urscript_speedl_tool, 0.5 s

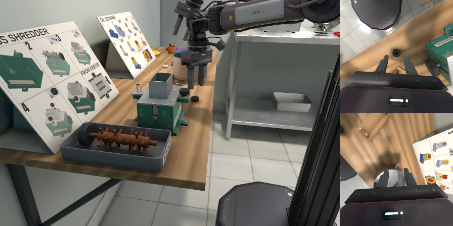R 45 149 1065, -37 93 5, -79 -34 52, 42. L 94 283 834, 0 100 0, -71 0 -70, 44. Base. Camera 351, 0 43 90, 100 -1 0

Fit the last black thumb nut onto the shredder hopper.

speedl(in_tool([0.000, 0.000, 0.000, 0.00, 0.00, 0.00]), a=5) # right
rq_move(157) # right
speedl(in_tool([-0.003, 0.000, 0.068, 0.00, 0.00, 0.00]), a=5) # left
rq_move(146) # left
set_base([0.000, 0.000, 0.000])
